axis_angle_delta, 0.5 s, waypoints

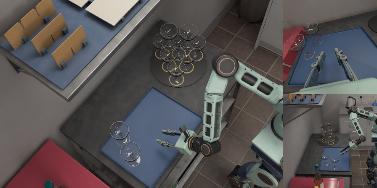R 410 395 97, 78 24 -58, 30 -96 0, 40. Camera -47 771 1623, 41 -26 -88, -67 -73 -9

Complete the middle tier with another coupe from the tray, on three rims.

position: -2.6 10.5 -2.6; rotation: -0.01 0.03 1.00 10.6
